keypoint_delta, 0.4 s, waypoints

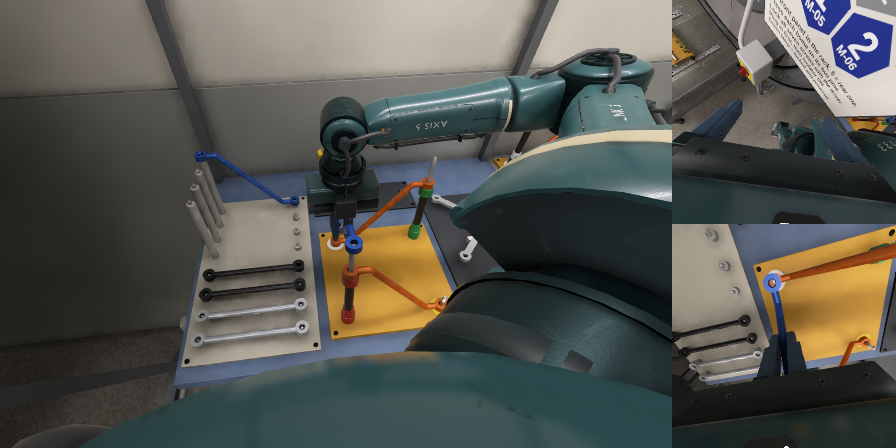R 9 431 372, 0 100 -1, 99 0 13, 10. L -292 35 -236, -35 84 41, 68 -8 73, 110. Base. Head -42 48. Camera 559, 0 74 67, 100 0 0

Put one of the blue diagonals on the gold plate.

R500533499509500503490499500 L500500500 B500500500 E501500
